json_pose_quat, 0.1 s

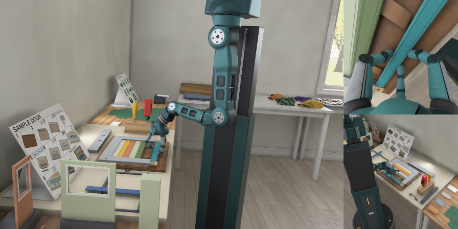R 101 -291 829, 1 -2 -100, -49 87 -2, 39, tips 0 -28 153, 24 14 152, -24 14 152. Base. Camera 1301 502 1379, -83 -50 -24, -53 85 7
{"arm": {"position": [0.101, -0.291, 0.829], "rotation": [0.003, -0.255, 0.967, -0.012], "gripper": 0.039, "thumb": [0.000, -0.028, 0.153], "index": [0.024, 0.014, 0.152], "middle": [-0.024, 0.014, 0.152]}, "base": [0.000, 0.000, 0.000]}

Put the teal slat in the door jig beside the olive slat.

{"arm": {"position": [0.105, -0.296, 0.829], "gripper": 0.025, "thumb": [0.000, -0.024, 0.151], "index": [0.023, 0.011, 0.151], "middle": [-0.023, 0.011, 0.152]}}
